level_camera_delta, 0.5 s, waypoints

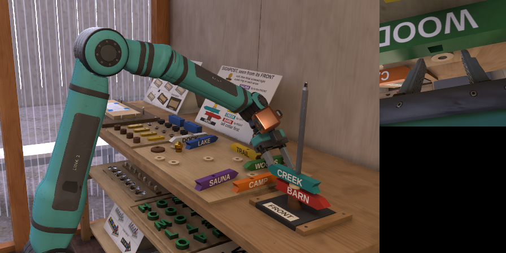R 300 442 1171, 38 75 -55, 83 0 56, 60. Camera 1288, 0 26 97, 100 -1 0

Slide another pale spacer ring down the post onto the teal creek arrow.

R501500500500500500440
